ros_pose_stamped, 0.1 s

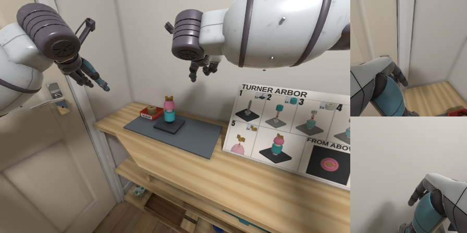R 852 -2 295, 58 17 -80, 57 -78 25, 30, tips 22 23 153, 22 93 155, 9 54 92. L 741 406 264, 53 -17 -83, -30 -95 1, 46, tips 21 -12 153, 22 -104 155, 9 -54 93. Base. Head 9 30. Camera 268 14 431, 85 14 -50, 16 -99 0
right_pose: {position: {x: 0.8517, y: -0.0015, z: 0.2949}, orientation: {x: 0.889, y: 0.329, z: 0.319, w: 0.025}}
right_gripper: {position: 0.0301}
right_thumb: {thumb_x: 0.0218, thumb_y: 0.0229, thumb_z: 0.1529}
right_index: {index_x: 0.0217, index_y: 0.0930, index_z: 0.1546}
right_middle: {middle_x: 0.0090, middle_y: 0.0539, middle_z: 0.0922}
left_pose: {position: {x: 0.7413, y: 0.4063, z: 0.2645}, orientation: {x: 0.945, y: -0.143, z: 0.290, w: 0.048}}
left_gripper: {position: 0.0465}
left_thumb: {thumb_x: 0.0212, thumb_y: -0.0119, thumb_z: 0.1530}
left_index: {index_x: 0.0217, index_y: -0.1035, index_z: 0.1545}
left_middle: {middle_x: 0.0086, middle_y: -0.0540, middle_z: 0.0930}
base: {forward: 0.0000, left: 0.0000, turn_left: 0.000}
head: {pan: 0.159, tilt: 0.529}

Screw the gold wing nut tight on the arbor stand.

finished: true
